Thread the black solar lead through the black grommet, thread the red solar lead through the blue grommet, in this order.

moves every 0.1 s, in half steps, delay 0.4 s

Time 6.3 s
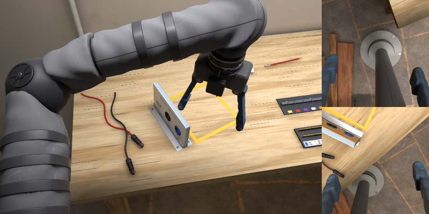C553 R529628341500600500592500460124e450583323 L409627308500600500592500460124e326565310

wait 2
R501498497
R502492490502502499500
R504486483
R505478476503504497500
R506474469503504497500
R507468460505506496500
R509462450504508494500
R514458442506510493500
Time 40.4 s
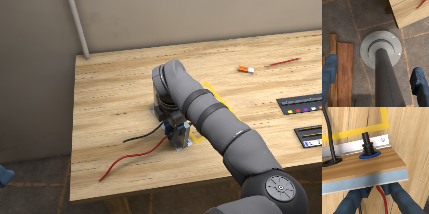C553 R509681359503600502547500411005e544605284 L409627308500600500592500460124e326565310

hold
hold
hold
hold
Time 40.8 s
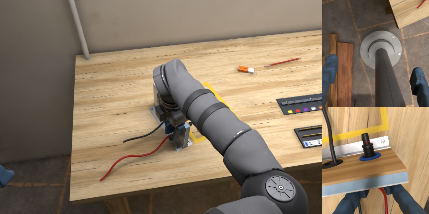C553 R509681359503600502547500411022e544605284 L409627308500600500592500460124e326565310

R495474498
R489446496498500501503
R489410496497500503500
R495388498496498506504
R517388510493498514500
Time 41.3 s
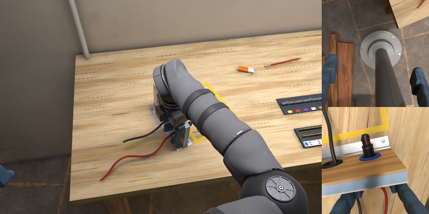C553 R509681359503600502547500411032e544605284 L409627308500600500592500460124e326565310

R543404525488496523500
R572446541484496529500
R585488551483496531500
R567538541486498523500
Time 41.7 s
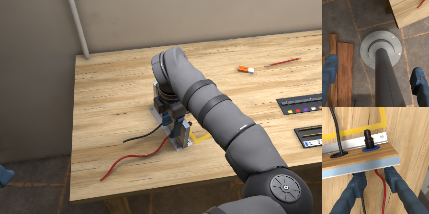C553 R508669359502600501547500412032e545601284 L409627308500600500592500460124e326565310

R541578526
R517602510498498505497
R505606502500498500496
R496590495
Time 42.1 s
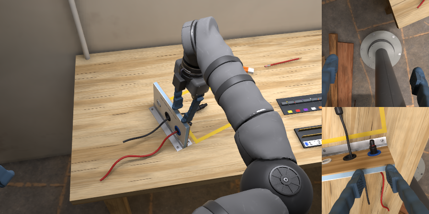C553 R517657364488599493549500413036e542597287 L409627308500600500592500460124e326565310

R489568494
R489540494
hold
hold
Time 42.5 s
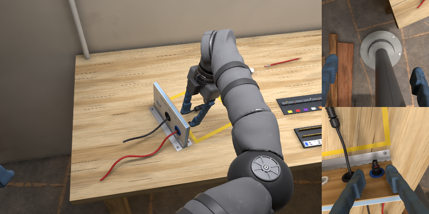C553 R522671367481598489549500413036e539602291 L409627308500600500592500460124e326565310

hold
hold
R500500500500500500468
hold
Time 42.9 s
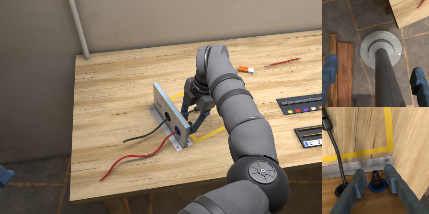C553 R521680367482598489550500413032e540606291 L409627308500600500592500460124e326565310

hold
hold
hold
R500500500
hold
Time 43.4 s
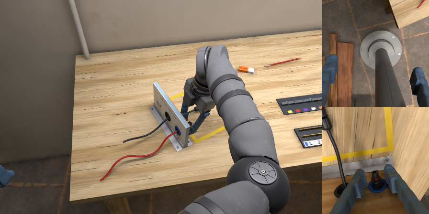C553 R521680367482598490550500413032e540606291 L409627308500600500592500460124e326565310

hold
R503502503
R509504505
R517504510
R528504514
R535502520
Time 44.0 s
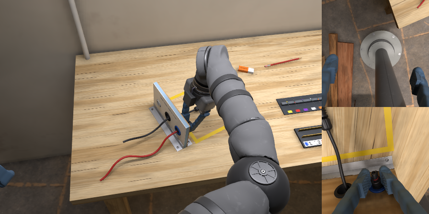C553 R521680367482598489550500413015e540606291 L409627308500600500592500460124e326565310

R539504525501500497500
R546510530505498491500
R555520537511496485500
R563530545516494476500
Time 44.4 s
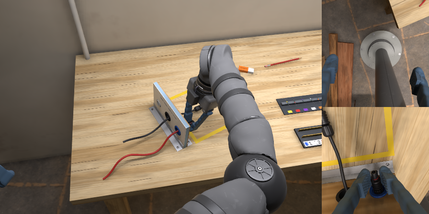C553 R524681368482598489550500413015e539606292 L409627308500600500592500460124e326565310

R567538550518494471500
R564540549518494471500
R558540545517494473500
R548536536515494478500
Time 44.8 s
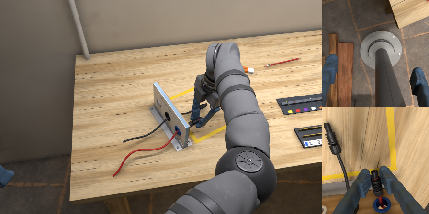C553 R531682373486599492551500414015e536607296 L409627307500600500592500460124e326565310

R538532527511496485500
R525522518507496491500
R513510510504498494516
hold
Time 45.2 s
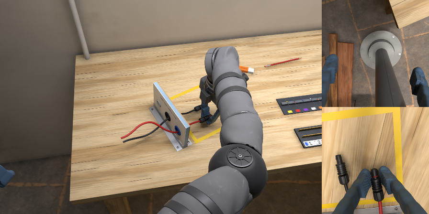C553 R542689381502600501554500416014e534609298 L409627308500600500592500460124e326565310

hold
hold
hold
hold
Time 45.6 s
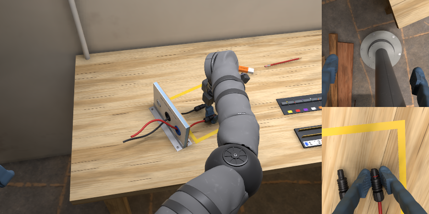C553 R545692383507600504555500417014e532611299 L409627308500600500592500460124e326565310

hold
hold
hold
R500476500500500500506
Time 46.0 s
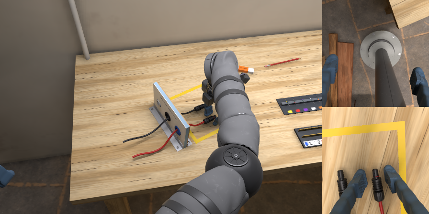C553 R546692384508600505555500417030e533611299 L409627308500600500592500460124e326565310

R500450500500500500515
R500422500
R500404500500500500524
R499396498
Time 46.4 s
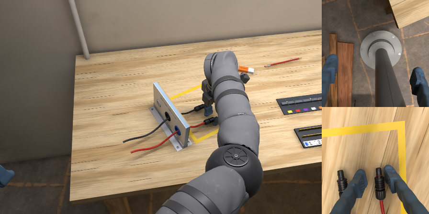C553 R546692384508600505555500417030e533611299 L409627308500600500592500460124e326565310

R499394498500500500506
R499402498
R498418501
R500446500
